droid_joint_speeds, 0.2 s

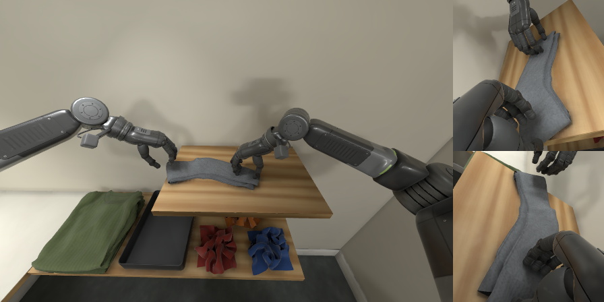R joints 86 40 -73 102 95 -68 -8, 453 -66 348, 0 0 -100, 35 94 0, 44, tips 15 17 125, 21 76 126, 4 77 126, -12 77 122, -28 79 109. L joints 102 61 -91 96 126 -63 -42, 463 209 385, 4 -14 -99, -29 95 -15, 27, tips 15 -26 124, 21 -68 125, 4 -68 125, -13 -69 122, -27 -71 110. Torso joints 399. Base. Head 0 35. Camera 80 1 708, 81 0 -58, 0 -100 0

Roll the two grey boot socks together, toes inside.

[0.00, 0.00, 0.00, 0.00, 0.00, 0.00, 0.00, 0.53, 0.000, 0.000, 0.000, 0.000, 0.000, 0.000, 0.005, -0.003, -0.002, 0.000, 0.000, 0.000, 0.000, 0.000, 0.000, -0.06, 0.09, -0.05, 0.19, -0.17, 0.28, 0.26, 0.72, 0.000, 0.000, 0.000, 0.000, 0.000, 0.000, 0.000, 0.000, 0.000, 0.000, 0.000, 0.000, 0.000, 0.000, 0.000, 0.000, 0.000, 0.000, 0.00, 0.00, 0.00]
